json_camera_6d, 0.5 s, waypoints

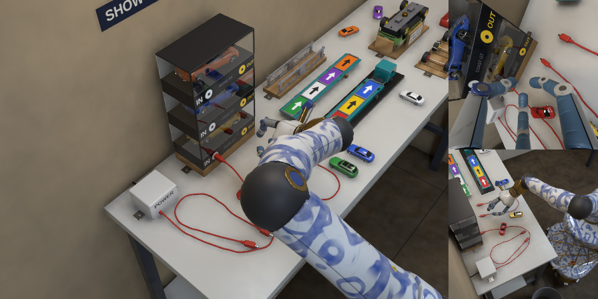R 101 -19 1154, -47 4 88, 46 86 21, 25, tips 0 -21 147, 18 11 146, -18 10 147. Base. Camera 955, -6 -68 -73
{"arm": {"position": [0.101, -0.019, 1.154], "rotation": [0.750, -0.507, 0.425, 0.465, 0.861, 0.207], "gripper": 0.025, "thumb": [0.000, -0.021, 0.147], "index": [0.018, 0.011, 0.146], "middle": [-0.018, 0.010, 0.147]}, "base": [0.000, 0.000, 0.000]}

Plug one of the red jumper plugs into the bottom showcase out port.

{"arm": {"position": [0.128, -0.008, 1.219], "rotation": [0.785, -0.482, 0.389, 0.475, 0.871, 0.121], "gripper": 0.026, "thumb": [0.000, -0.020, 0.147], "index": [0.018, 0.011, 0.147], "middle": [-0.019, 0.011, 0.147]}, "base": [0.000, 0.000, 0.000]}
